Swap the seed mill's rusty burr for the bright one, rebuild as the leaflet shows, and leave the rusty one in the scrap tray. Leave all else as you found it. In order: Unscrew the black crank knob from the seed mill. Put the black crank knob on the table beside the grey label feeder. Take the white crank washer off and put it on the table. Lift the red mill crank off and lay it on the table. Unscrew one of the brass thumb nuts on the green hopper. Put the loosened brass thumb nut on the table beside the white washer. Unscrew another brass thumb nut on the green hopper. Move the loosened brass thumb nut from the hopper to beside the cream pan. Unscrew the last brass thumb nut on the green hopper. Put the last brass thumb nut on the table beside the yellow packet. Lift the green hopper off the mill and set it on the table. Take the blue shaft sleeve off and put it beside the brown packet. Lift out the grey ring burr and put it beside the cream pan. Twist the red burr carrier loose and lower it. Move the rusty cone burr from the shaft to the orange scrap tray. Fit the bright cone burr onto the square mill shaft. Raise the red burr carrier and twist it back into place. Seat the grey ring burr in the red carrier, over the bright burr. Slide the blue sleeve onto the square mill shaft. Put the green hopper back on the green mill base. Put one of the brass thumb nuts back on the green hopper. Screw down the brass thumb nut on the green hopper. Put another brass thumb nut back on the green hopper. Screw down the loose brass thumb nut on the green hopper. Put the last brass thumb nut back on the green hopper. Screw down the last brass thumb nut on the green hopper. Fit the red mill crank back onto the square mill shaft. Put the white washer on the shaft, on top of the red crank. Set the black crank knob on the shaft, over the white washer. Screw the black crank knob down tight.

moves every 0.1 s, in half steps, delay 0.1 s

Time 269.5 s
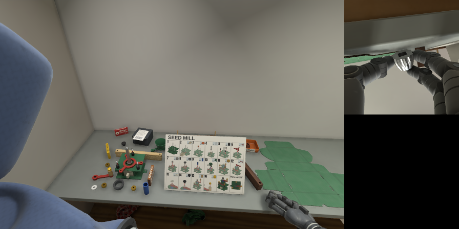C530 R626693367487535593403476495025t500476677i515528678m485520677e610627186

Rm500502501
Rt500504499i500492498m500500501
Rt500506499i500491498m500498500
hold
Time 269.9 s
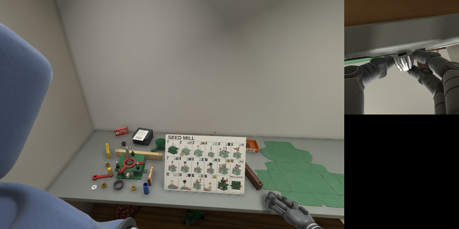C530 R626694367487535593403476495026t500476676i515528678m485522678e610627186

Rt500503499i500496499m500499499
Rt500500499i500501500m500501500
Rt500498500i500502500m500503500
Rt500497500i500503500m500504501
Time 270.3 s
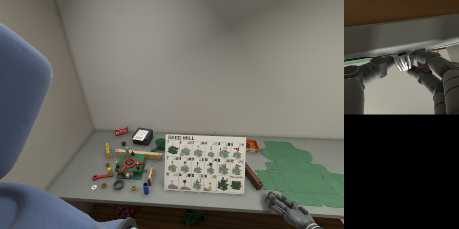C530 R626694367487535593403476495027t500475677i515529679m485521677e611627186

Rt500496500i500504500m500505500
Rt500492500i500507500m500509500
Rt500493500i500503500m500508500
Ri500500499
